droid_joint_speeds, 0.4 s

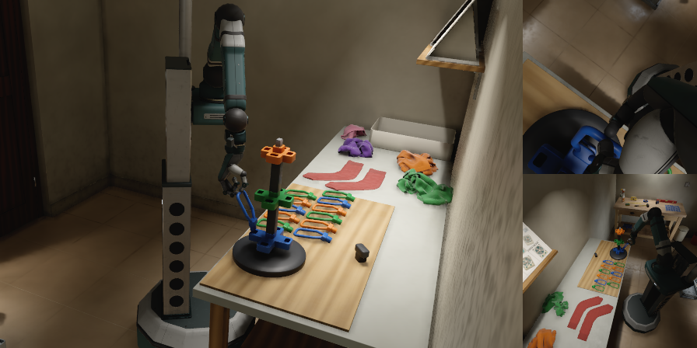R joints 89 41 107 22 129, 88 -544 1058, 48 -50 -72, -63 38 -68, 0, tips 18 34 107, 19 54 108, 6 45 65. Torso joints 848. Base. Camera -153 -1931 1727, 20 90 -39, 98 -18 7

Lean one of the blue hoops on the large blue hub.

[-0.01, 0.03, 0.01, -0.04, 0.03, 1.00, 0.000, 0.000, 0.000, 0.000, 0.000, 0.000, 0.000, 0.000, 0.000, 0.000, 0.000, 0.000, 0.000]
